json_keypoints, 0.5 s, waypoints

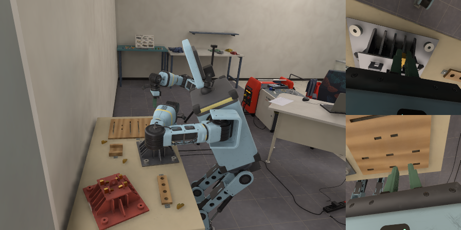R 440 -352 1011, 1 1 -100, 26 -97 -1, 22. L 311 48 952, 0 0 -100, -26 96 0, 9. Base. Camera 320 1347 1677, -1 -92 -40, -100 -1 5
{"right": {"points": [438.8, -353.3, 1131.3, 434.1, -331.4, 1011.6, 445.1, -371.9, 1011.1]}, "left": {"points": [310.4, 47.1, 1071.8, 306.9, 61.6, 951.9, 314.4, 33.7, 951.8]}, "base": [0.0, 0.0, 0.000]}

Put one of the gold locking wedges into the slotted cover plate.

{"right": {"points": [439.1, -353.0, 1131.2, 434.4, -331.1, 1011.5, 445.3, -371.6, 1011.0]}, "left": {"points": [328.6, 54.9, 1066.6, 326.2, 65.1, 946.6, 331.5, 45.8, 946.6]}, "base": [0.1, -0.1, 0.000]}
